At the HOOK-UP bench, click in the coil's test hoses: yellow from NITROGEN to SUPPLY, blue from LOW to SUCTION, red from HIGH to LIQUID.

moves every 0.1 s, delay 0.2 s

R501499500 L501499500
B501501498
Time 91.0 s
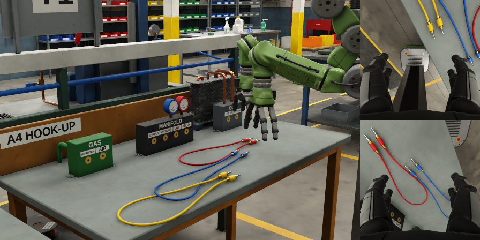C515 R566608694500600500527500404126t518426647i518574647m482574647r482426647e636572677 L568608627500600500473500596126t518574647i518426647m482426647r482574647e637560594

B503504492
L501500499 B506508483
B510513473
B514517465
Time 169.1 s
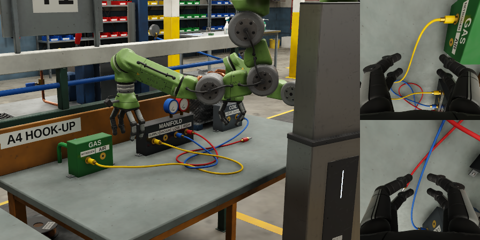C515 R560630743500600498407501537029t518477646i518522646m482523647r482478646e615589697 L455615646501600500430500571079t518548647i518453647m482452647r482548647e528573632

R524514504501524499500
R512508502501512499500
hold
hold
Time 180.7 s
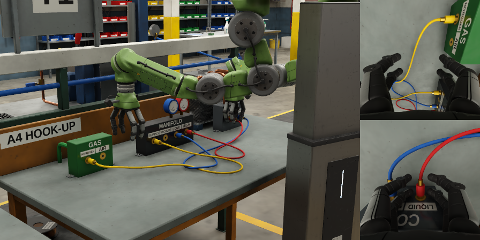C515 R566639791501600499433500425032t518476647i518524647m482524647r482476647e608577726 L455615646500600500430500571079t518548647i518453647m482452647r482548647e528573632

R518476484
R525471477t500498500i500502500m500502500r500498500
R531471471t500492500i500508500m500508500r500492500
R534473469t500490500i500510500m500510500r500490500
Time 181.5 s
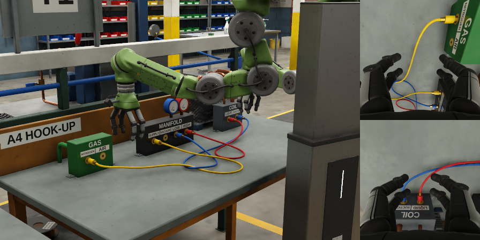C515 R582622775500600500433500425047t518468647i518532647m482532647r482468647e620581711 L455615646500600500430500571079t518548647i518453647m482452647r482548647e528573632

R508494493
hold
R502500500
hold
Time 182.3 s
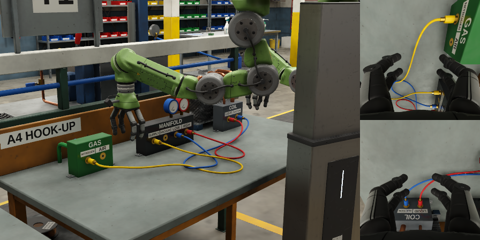C515 R590617768501600499433500425050t518467647i518533647m482533647r482467647e625578705 L455615646500600500430500571079t518548647i518453647m482452647r482548647e528573632

hold
hold
hold
hold
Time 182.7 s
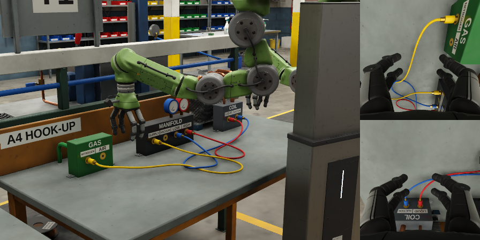C515 R590617768501600499433500425050t518467647i518533647m482533647r482467647e625578705 L455615646500600500430500571079t518548647i518453647m482452647r482548647e528573632

hold
hold
hold
hold
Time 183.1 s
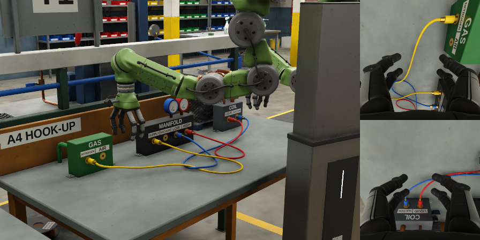C515 R590617768501600499433500425050t518467647i518533647m482533647r482467647e625578705 L455615646500600500430500571079t518548647i518453647m482452647r482548647e528573632

done
